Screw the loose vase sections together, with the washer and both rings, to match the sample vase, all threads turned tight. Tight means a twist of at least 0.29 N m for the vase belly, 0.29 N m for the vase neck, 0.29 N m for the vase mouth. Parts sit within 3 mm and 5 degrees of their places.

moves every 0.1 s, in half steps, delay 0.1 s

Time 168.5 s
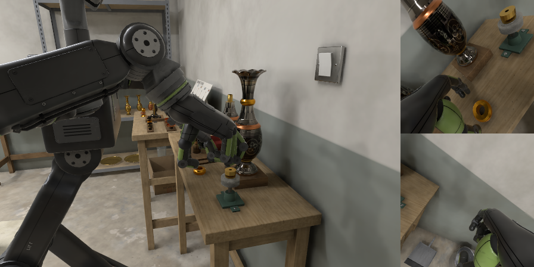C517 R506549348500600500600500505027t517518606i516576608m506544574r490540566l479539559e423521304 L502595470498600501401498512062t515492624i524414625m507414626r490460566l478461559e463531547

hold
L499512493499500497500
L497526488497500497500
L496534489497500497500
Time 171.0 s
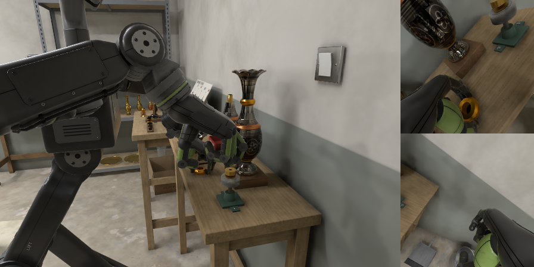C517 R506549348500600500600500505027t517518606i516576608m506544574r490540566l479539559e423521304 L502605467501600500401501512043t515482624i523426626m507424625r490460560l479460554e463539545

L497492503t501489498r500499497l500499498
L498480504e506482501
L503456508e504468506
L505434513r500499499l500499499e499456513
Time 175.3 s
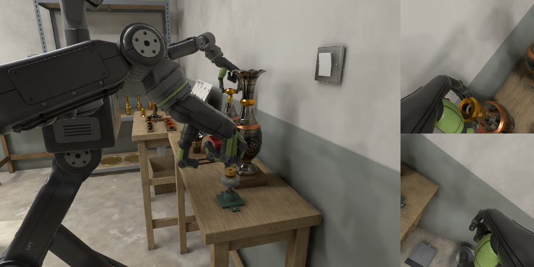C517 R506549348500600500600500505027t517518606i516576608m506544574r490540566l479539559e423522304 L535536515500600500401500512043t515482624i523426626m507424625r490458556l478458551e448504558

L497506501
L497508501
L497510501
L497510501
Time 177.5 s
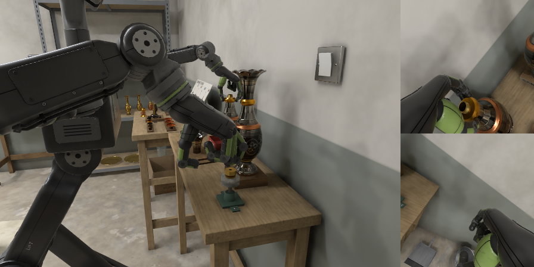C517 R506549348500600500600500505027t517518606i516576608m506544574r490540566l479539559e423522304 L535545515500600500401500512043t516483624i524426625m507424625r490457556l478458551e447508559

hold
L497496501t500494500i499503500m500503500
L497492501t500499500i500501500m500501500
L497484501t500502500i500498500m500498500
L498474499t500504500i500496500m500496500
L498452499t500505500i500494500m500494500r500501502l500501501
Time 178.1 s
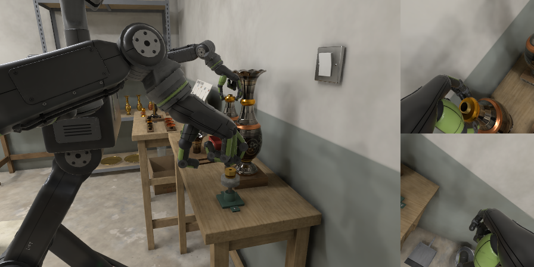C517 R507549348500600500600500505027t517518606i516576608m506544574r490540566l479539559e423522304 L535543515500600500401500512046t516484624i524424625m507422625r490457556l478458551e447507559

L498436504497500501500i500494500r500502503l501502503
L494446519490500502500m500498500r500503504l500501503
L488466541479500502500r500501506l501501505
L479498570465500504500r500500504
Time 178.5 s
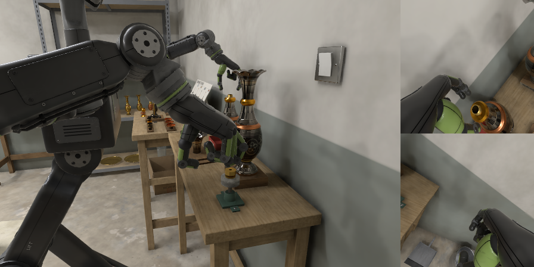C517 R507549348500600500600500505027t517518606i516576608m506544574r490540566l479539559e423522304 L534532517499600495401499512056t516489624i524418625m507418625r490459560l478460554e447504558

L474524589454500505500t499500500r500500503l500500503
L472548595451502506500r500500502l500500502
L473564587454506505500r500500502l500500502e459544517
L475576574457510507500r500500502e476542509
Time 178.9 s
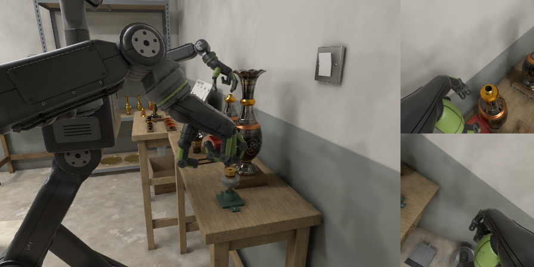C517 R506549349500600500600500505027t517518606i516576608m506544574r490540566l479539559e423522304 L529539534494593464401499514056t515489624i524418625m507418625r490459564l478460558e437513564

L474582563460512506500e490544502
L468590545464508506500l501501501
L462594531466500507500
L453594516469494506500r500500501
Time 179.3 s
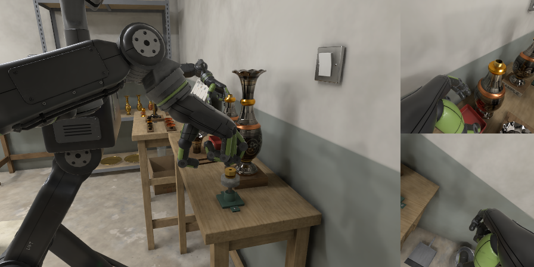C517 R507549349500600500600500505027t517518606i516576608m506544574r490540566l479539559e423522304 L523557545487578439402500521056t515489624i524418625m507418625r490459566l479461560e433522565

L448594503472490505500
L444592492474484504500
L443590485476482504500
L442588478477480503500
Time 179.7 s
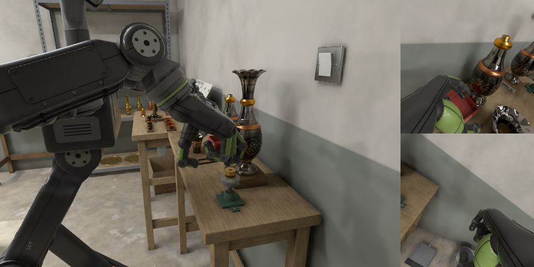C517 R506549349500600500600500505027t517518606i516576608m506544574r490540566l479539559e423522304 L512577545491563423401500512056t515489624i524418625m507418625r490460566l479461560e424531566

L444586472477480503500e444534497
L452576471479482502500e452538494
L461564471483484499500e462536491
L476540467489490499500e475526493
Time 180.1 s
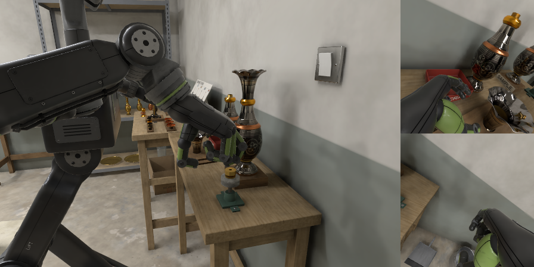C517 R506549349500600500600500505027t517518606i516576608m506544574r490540566l479539559e423522304 L502594539502550413400500498056t515489624i524418625m507418625r490460566l479461560e413538566

L492518465e485516495
L500504476
hold
hold
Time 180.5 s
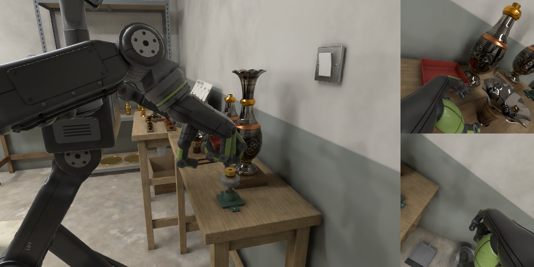C517 R506549348500600500600500505027t517518606i516576608m506544574r490540566l479539559e423522304 L500598533504547412400500495056t515489624i524418625m507418625r490460566l479461560e409542564

hold
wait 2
L501500498
L503500499
hold
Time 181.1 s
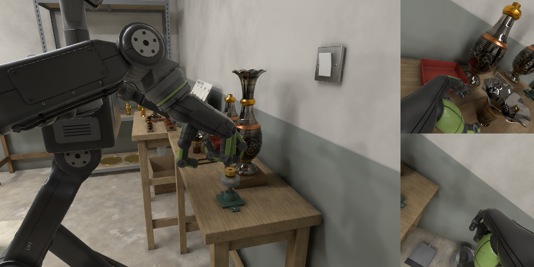C517 R506549349500600500600500505027t517518606i516576608m506544574r490540566l479539559e423522304 L500598533504547412400500495056t515489624i524418625m507418625r490460566l479461560e409542564

hold
hold
L494496480
L490494458e483500499
L491496448e477504496
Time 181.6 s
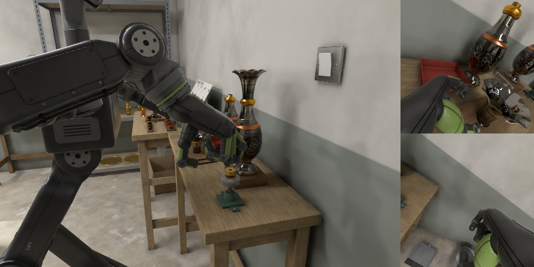C517 R506549349500600500600500505027t517518606i516576608m506544574r490540566l479539559e423522304 L500598532504547412400500495056t515489624i524418625m507418625r490460566l479461560e409541565

L494498447e486510496
L499500453e489512495
L501502465e494514495
L501502483e495510496
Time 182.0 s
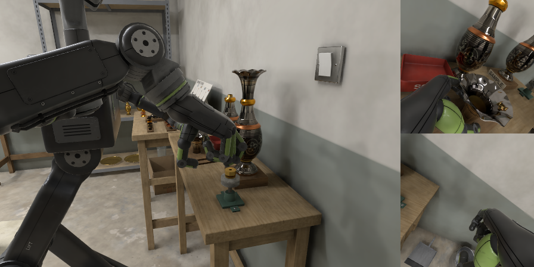C517 R506549348500600500600500505027t517518606i516576608m506544574r490540566l479539559e423521304 L499598521504547412400500495056t515489624i524418625m507418625r490460566l479461560e406543564

L501500494
L500498500501500498500
hold
hold
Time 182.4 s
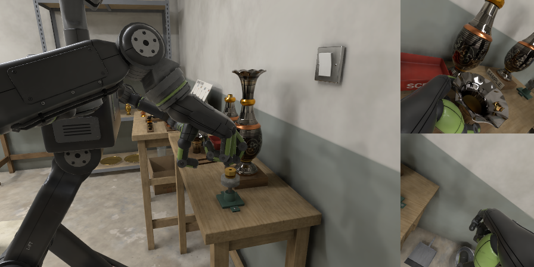C517 R506549348500600500600500505027t517518606i516576608m506544574r490540566l479539559e422521304 L499598518504547412400500495056t515489624i524418625m507418625r490460566l479461560e405545563

Lt500494500i500506500m500506500
Lt500488500i500512500m500512500
Lt500488500i500512500m500512500
Lt500489500i500512500m500512500
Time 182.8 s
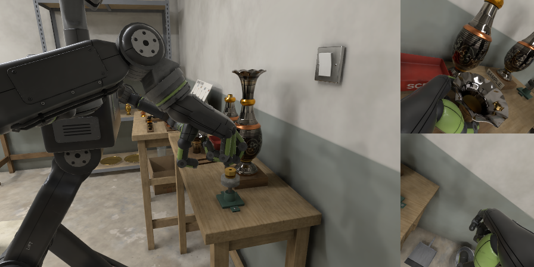C517 R506549348500600500600500505027t517518606i516576608m506544574r490540566l479539559e422521304 L499598518505547412400500495041t515482624i524426625m507426625r490460566l479461560e405545563

Lt500501500i499500500m499500500
Lt501494499i499501500m499502499r500500499l500500499
Lt501486497i499504499m499504498r500500497l500500497
Lt502482496i499507498m500507497l501500497
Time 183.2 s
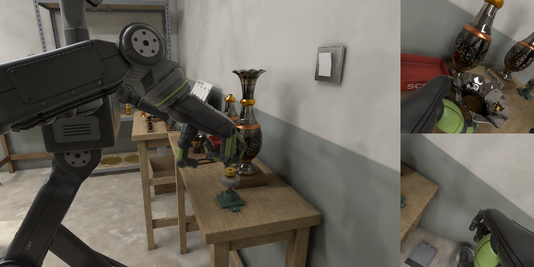C517 R506549348500600500600500505027t517518606i516576608m506544574r490540566l479539559e422521304 L499598518505547412400500495038t515480625i524428626m506428626r490460566l479461559e405545563

Lt501484496i499508498r500500497
Lt501482496i499510498m500510497r500500497l501499497
Lt501483496
Lr500500497
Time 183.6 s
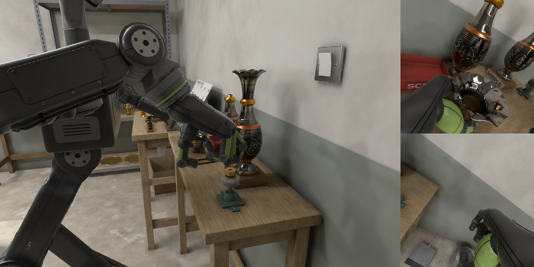C517 R506549348500600500600500505027t517518606i516576608m506544574r490540566l479539559e422521304 L499598519505547412400500495035t515479624i524428625m506429625r490460562l479461556e405545563

Lr500500497l500500498
L500496500
L500486500r500499497l500500498
L502472501e492490503
L502460501e488488503
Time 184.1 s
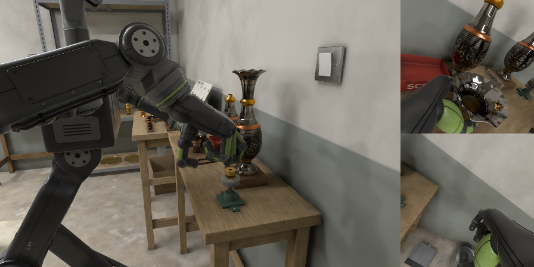C517 R506549349500600500600500505027t517518606i516576608m506544574r490540566l479539559e422521304 L499597519505547412400500495035t515479624i524429625m506429625r490460559l479460553e405544563

L500450500r500499499l500499499e487482505
L504426502e486472507
L508406506500498500500e485462509
L511394509r499499499l500499499e489450510
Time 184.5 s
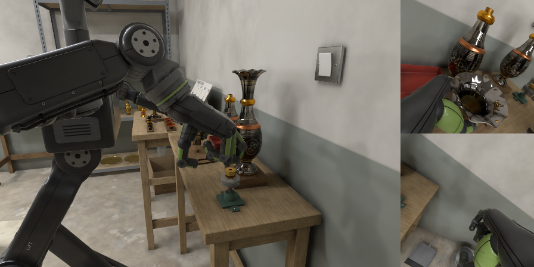C517 R506549349500600500600500505027t517518606i516576608m506544574r490540566l479539559e423522304 L499586519505547412400500495035t515479624i524429625m506429625r490458557l479459552e402540564

L513390510
L522388510
L529392509497502501500
L540396509
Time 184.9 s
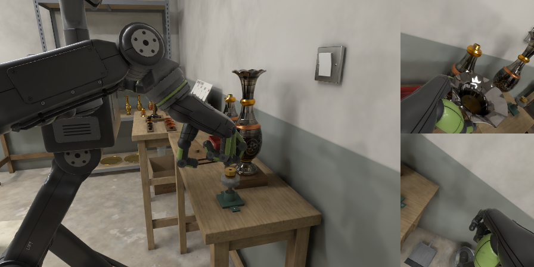C517 R506549348500600500600500505027t517518606i516576608m506544574r490540566l479539559e422521304 L502563521505548412400500494035t515479624i524429625m506429625r490458556l478459551e401530566

L550402512500502500500
L564412514500498500500
L575420514500492500500
L583428516500486500500
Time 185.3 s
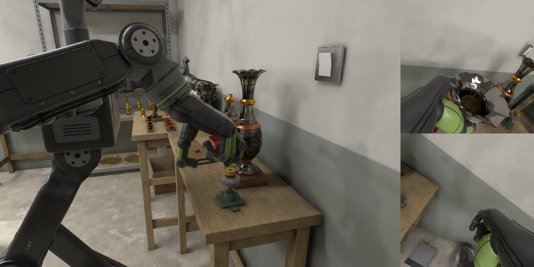C517 R506549349500600500600500505027t517518606i516576608m506544574r490540566l479539559e422521304 L513542523505547412400500495035t515479624i524429625m506429625r490458556l478458551e412535566

L585434517498484499500
L582444518498482499500
L572456515500482500500
L548482511501488498500
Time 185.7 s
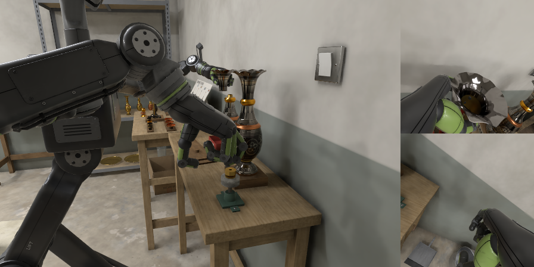C517 R506549349500600500600500505027t517518606i516576608m506544574r490540566l479539559e422521304 L531528527514547413401499484035t515479624i524429625m506429625r490458556l478458551e430537563

L523504506501492498500
L507510503
hold
Lt500483496
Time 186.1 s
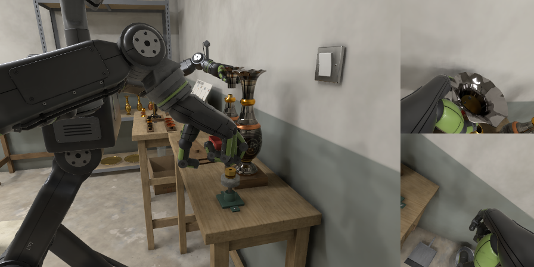C517 R507549348500600500600500505027t517518606i516576608m506544574r490540566l479539559e422521304 L539527529519547414402499478035t515479624i524429625m506429625r490458556l478458551e436537562

hold
hold
hold
L497496501
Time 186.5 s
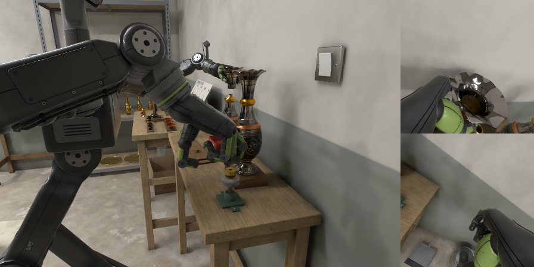C517 R506549348500600500600500505027t517518606i516576608m506544574r490540566l479539559e422521304 L539527529520547414403500478035t514479624i524429625m506429625r490458556l478458551e436537562

hold
hold
L496496498
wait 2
L493500477502500501500e491492505
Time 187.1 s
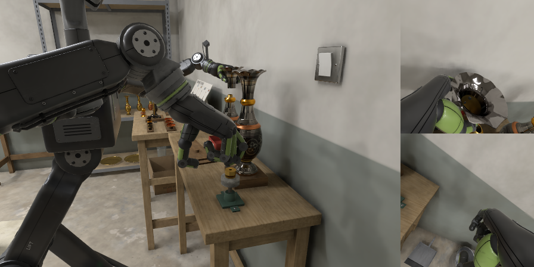C517 R506549349500600500600500505027t517518606i516576608m506544574r490540566l479539559e422521304 L538527528520547414403500478035t514479624i524429625m506429625r490458556l478458551e435537562

L488504455504500502500
L483504442506500501500
L483508442506500501500
L488512459
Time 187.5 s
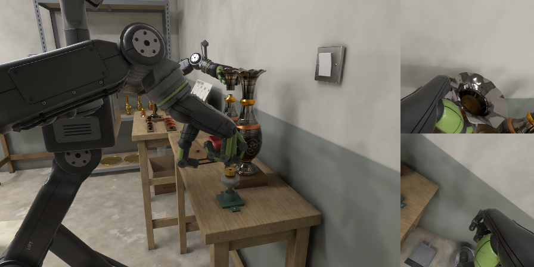C517 R506549349500600500600500505027t517518606i516576608m506544574r490540566l479539559e422521304 L536528519519550416403500477035t514479624i524429625m506429625r490458556l478458551e433536563

L495516482502502501500
L497512497
L498504499500500500500
hold
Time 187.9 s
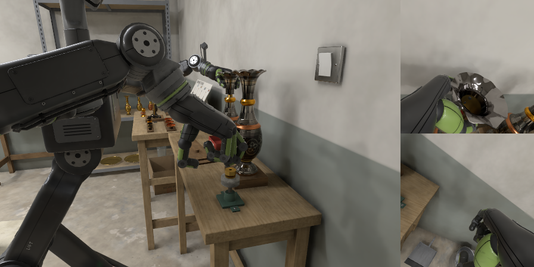C517 R506549348500600500600500505027t517518606i516576608m506544574r490540566l479539559e422521304 L535531515519551416402499478035t514479624i524429625m506429625r490458556l478458551e432536563

hold
hold
L499500502
hold
L499502502t502483496
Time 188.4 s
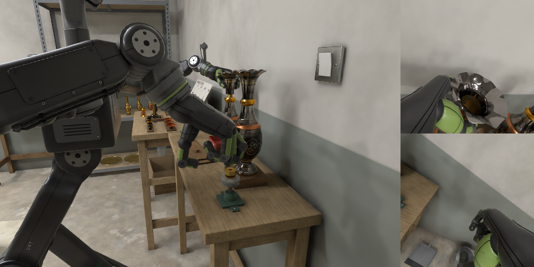C517 R506549348500600500600500505027t517518606i516576608m506544574r490540566l479539559e422521304 L535531515519551416403500478035t514479624i524429625m506429625r490458556l478458551e432537563

L500502500
L500502500
L498502499
L497504501
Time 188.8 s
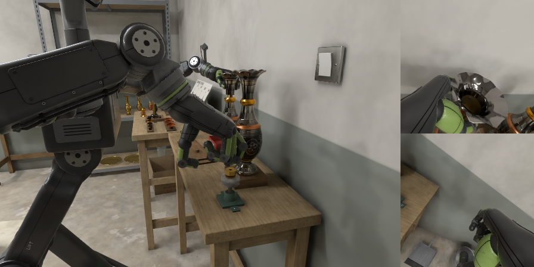C517 R506549348500600500600500505027t517518606i516576608m506544574r490540566l479539559e422521304 L535532515519551416403500478035t514479624i524429625m506429625r490458556l478458551e432537563

L497504501
L497502501
L498502499
L498502499
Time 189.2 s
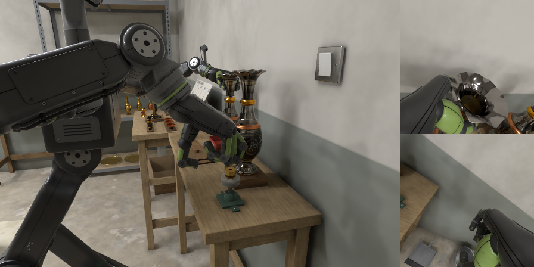C517 R506549348500600500600500505027t517518606i516576608m506544574r490540566l479539559e422521304 L535533515519551416403500478035t514479624i524429625m506429625r490458556l478458551e432537563

L497502501
L497502501
L498498499
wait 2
L497498501
hold
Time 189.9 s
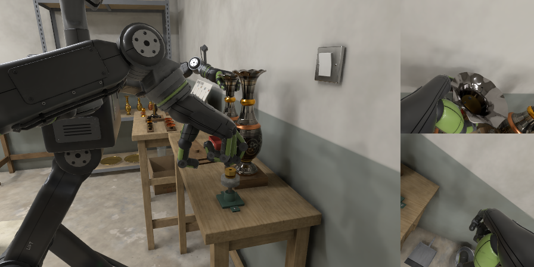C517 R506549348500600500600500505027t517518606i516576608m506544574r490540566l479539559e422521304 L535533515519551416402500478035t514479624i524429625m506429625r490458556l478458551e432537563

hold
Lt501488498i499506499m500506499
Lt500496500i500502500m500502500
Lt500501500i500499500m500499500
Lt500503500i500497500m500497500
Lt500505500i500494500m500494500
Lt500507500i500492500m500492500r500502503l501502503
Lt500504500i500495500m500495500r500502506l501502505
Lt501502500r500502505l500501504
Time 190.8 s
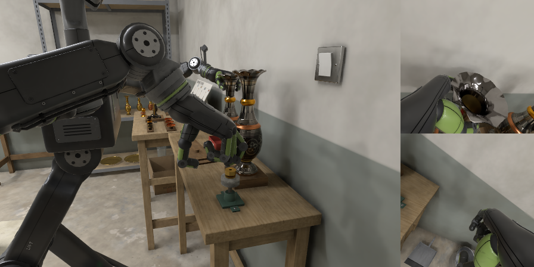C517 R506549348500600500600500505027t517518606i516576608m506544574r490540566l479539559e422521304 L535533515519551416403500478046t514484624i524423626m506423626r490458557l478459551e432537563

Ll500501502
Lr500500502l500500502
hold
Lr500500502
Lr500500502l501500502
Lt500507500i500493500m500493500r500500502
L498498504t500519500i500481500m500481500r500500502
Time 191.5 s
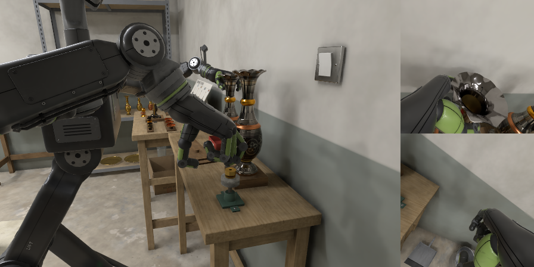C517 R506549348500600500600500505027t517518606i516576608m506544574r490540566l479539559e422521304 L535533515519551416403500478051t515486624i524421626m507420626r490460564l478461557e432537563

L498498505t500521500m500479500r500500502l500500501
L497498507i499488500l500500501
L495496511i499494499
L491494529
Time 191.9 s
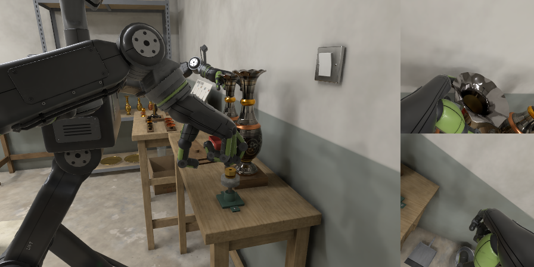C517 R506549348500600500600500505027t517518606i516576608m506544574r490540566l479539559e422521304 L535533516519551416403500478091t515507625i524402626m507400626r490460566l479461559e431537563

L486490549
L483486565504498502500
L484474569508498502500
L485448557522494506500
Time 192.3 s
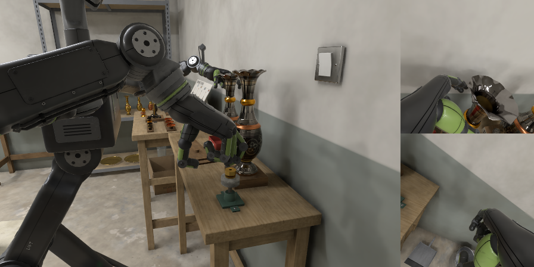C517 R506549348500600500600500505027t517518606i516576608m506544574r490540566l479539559e422521304 L533532526519552417403499477094t515508624i523399625m507399626r490460566l479461559e429536564

L490426537535488510500
L498416510546482515500
L508420482551476519500
L518434456550468521500
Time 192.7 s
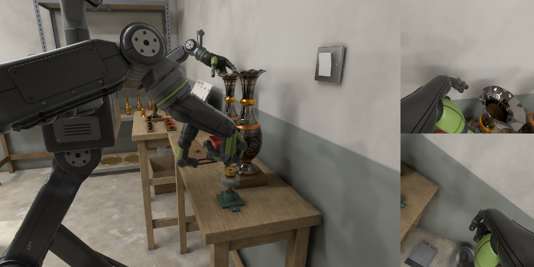C517 R506549349500600500600500505027t517518606i516576608m506544574r490540566l479539559e422521304 L531519535521571432405499469094t515508624i523399625m507399626r490460566l479461559e433527565

L525452436549464522500
L524470428549466527500
L518484427548468531500
L509496436545472532500e576424434
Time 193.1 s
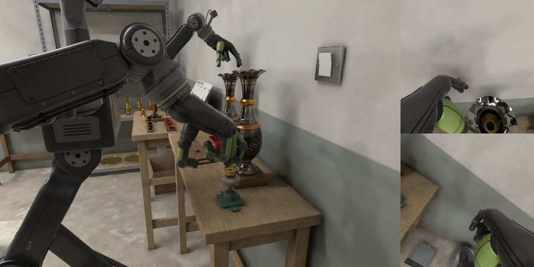C517 R506549348500600500600500505027t517518606i516576608m506544574r490540566l479539559e423521304 L535509525519593468416499446094t515508624i523399625m507399626r490460566l479461559e452512557

L502506448541478530500e552420440
L497514468529486522500e531444457
L496518485516494514500e514474478
L495514498
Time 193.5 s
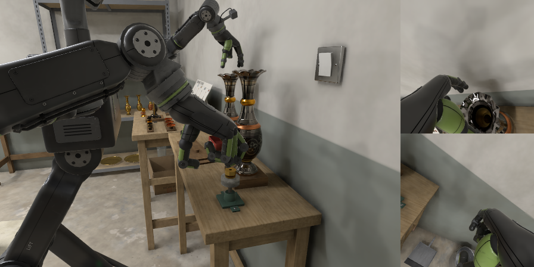C517 R507549348500600500600500505027t517518606i516576608m506544574r490540566l479539559e423521304 L536510515503600498426501432094t515508624i523399625m507399626r490460566l479461559e464498544

hold
hold
L498498499500500500500
hold
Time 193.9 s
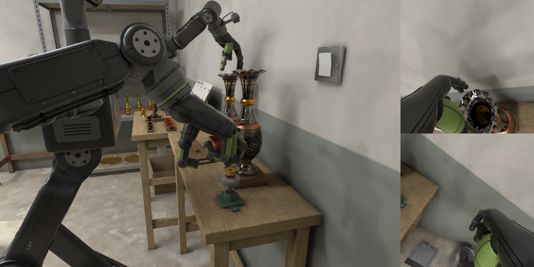C517 R506549349500600500600500505027t517518606i516576608m506544574r490540566l479539559e422521304 L536512515500600500427500432094t515508624i523399625m507399626r490460566l479461559e465497544

Le488478501
Le479460502
Le475454502
Le477454498
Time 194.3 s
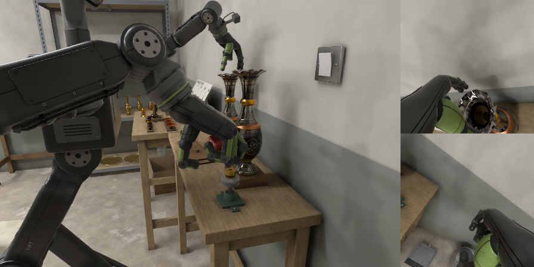C517 R507549348500600500600500505027t517518606i516576608m506544574r490540566l479539559e422521304 L536513514500600501427500432094t515508624i523399625m507399626r490460566l479461559e463493544

Le476454495
Le477454492
Le476454489
Le478454486
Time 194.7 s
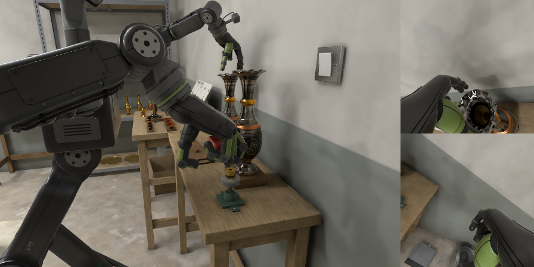C517 R506549348500600500600500505027t517518606i516576608m506544574r490540566l479539559e422521304 L536513514500600501427500432094t515508624i523399625m507399626r490460566l479461559e458483543

L497498501e477454483
Le481462485
hold
hold
